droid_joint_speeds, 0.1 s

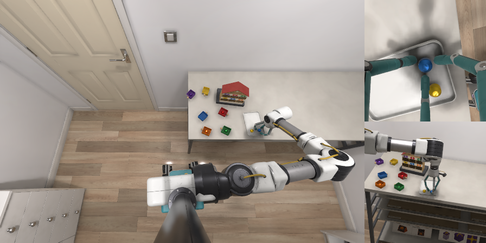R joints 86 91 -122 102 81 -55 -116, 345 -621 20, 0 0 -100, -65 76 0, 33, tips 0 -23 200, 20 12 199, -20 11 200. Torso joints 503. Base. Camera 30 -18 1152, 36 -3 -93, -9 -100 -1

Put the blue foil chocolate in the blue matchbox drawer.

[-0.01, -0.02, 0.00, -0.02, 0.01, 0.02, 0.00, 0.81, 0.000, 0.015, 0.000, -0.010, -0.011, 0.000, 0.012, -0.003, 0.000, 0.000, 0.000, 0.000, 0.00]
